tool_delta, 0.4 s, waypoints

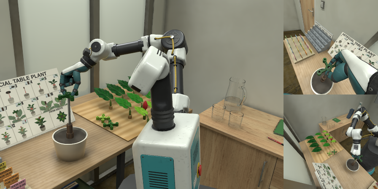R -272 523 1173, -6 93 -36, -99 0 17, 9, tips 16 29 124, 17 63 125, 7 45 63, -10 43 56, -22 41 51. Base. Camera 823, 2 40 92, 100 -6 0

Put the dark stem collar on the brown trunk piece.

R497499509500500500491t503522493i502478492m500500500r500500500l501499501 B500500500
